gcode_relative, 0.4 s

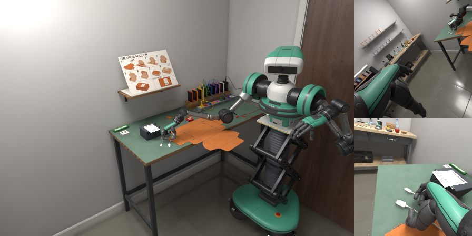R 652 -433 875, 25 33 -91, 80 -60 0, 16, tips 17 25 106, 17 69 108, 6 43 74, -10 40 66, -21 39 60. L 370 341 1129, 24 -13 -96, -84 46 -27, 96, tips 15 12 123, 21 -106 124, 4 -106 125, -13 -107 122, -28 -104 102. Base. Camera 1500 873 1763, -53 -74 -42, -80 59 -4

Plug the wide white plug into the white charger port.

T1 G91 G1 X13.1 Y17.1 Z-19.4 A-0.4 B0.1 C0.0 S16.0
